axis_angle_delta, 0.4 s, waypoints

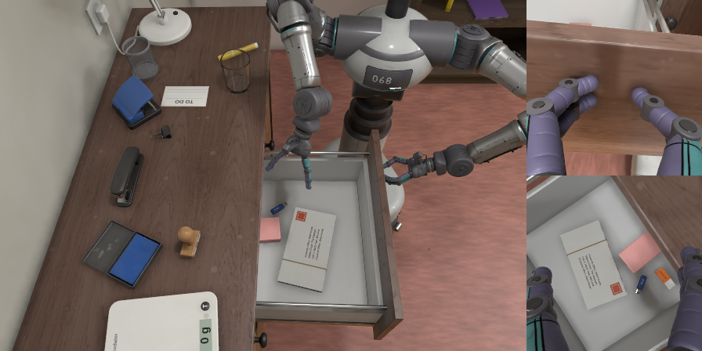R 418 -203 303, 50 -20 -84, -37 -93 0, 83, tips 0 -50 96, 8 49 97, -8 49 97. L 289 33 168, 12 -93 -34, -99 -13 0, 23, tips 0 18 96, 8 -16 96, -8 -17 97. Camera 884 -142 1054, -52 -13 -85, -17 98 -5

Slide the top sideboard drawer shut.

right position: 0.0 -0.1 0.0; thumb: 0.0 0.1 0.0; index: 0.0 0.0 0.0; middle: 0.0 0.0 0.0
left position: 0.7 -6.5 0.0; rotation: -0.22 -0.23 0.95 2.6; gripper: 2.3; index: 0.0 -0.1 0.0; middle: 0.0 0.0 -0.1
